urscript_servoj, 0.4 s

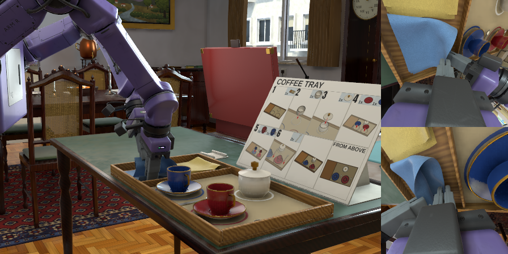R joints 132 22 16 103 -5 -44 8, 484 -183 28, -7 30 -95, 22 -93 -31, 7. L joints 120 -2 48 93 -35 -24 79, 474 -140 67, 12 -52 -85, 20 -82 53, 2. Torso joints 693. Base. Camera 376 -1289 342, 18 97 -17, 98 -19 0
servoj([2.3054, 0.3868, 0.2810, 1.7982, -0.0813, -0.7643, 0.1313]) # right
rq_move(236) # right
servoj([2.0951, -0.0307, 0.8318, 1.6154, -0.6154, -0.4150, 1.3737]) # left
rq_move(250) # left
set_torso([0.693])
set_base([0.000, 0.000, 0.0000])

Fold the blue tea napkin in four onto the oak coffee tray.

servoj([2.3142, 0.3900, 0.2792, 1.7990, -0.0786, -0.7737, 0.1331]) # right
rq_move(206) # right
servoj([2.0951, -0.0301, 0.8315, 1.6161, -0.6159, -0.4141, 1.3734]) # left
rq_move(255) # left
set_base([0.000, 0.000, 0.0002])
